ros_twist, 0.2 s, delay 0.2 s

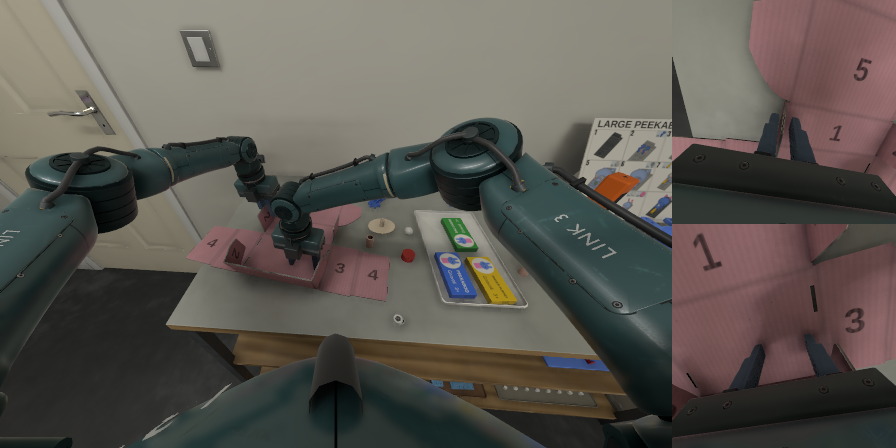R 469 82 15, 7 -2 -100, -25 -97 0, 56. L 643 205 42, 8 -12 -99, -25 -96 9, 16. Base. Head 0 43. Camera 110 -1 485, 73 0 -68, 0 -100 0

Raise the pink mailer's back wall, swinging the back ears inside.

right_twist: {linear: {x: 0.000, y: 0.000, z: 0.000}, angular: {x: 0.00, y: 0.00, z: 0.00}}
right_gripper: {position: 0.056}
left_twist: {linear: {x: 0.000, y: 0.000, z: 0.000}, angular: {x: 0.00, y: 0.00, z: 0.00}}
left_gripper: {position: 0.010}
cmd_vel: {linear: {x: 0.000, y: 0.000}, angular: {z: 0.00}}
head: {pan: 0.00, tilt: 0.00}
